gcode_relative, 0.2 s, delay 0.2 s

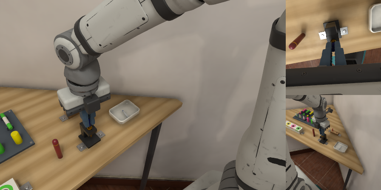R 421 178 94, 0 0 -100, 7 -100 0, 6. Camera 77 282 523, 57 -46 -68, -55 -83 10

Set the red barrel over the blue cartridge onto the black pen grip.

G91 G1 X0.0 Y0.0 Z0.0 A0.0 B0.0 C0.0 S21.5
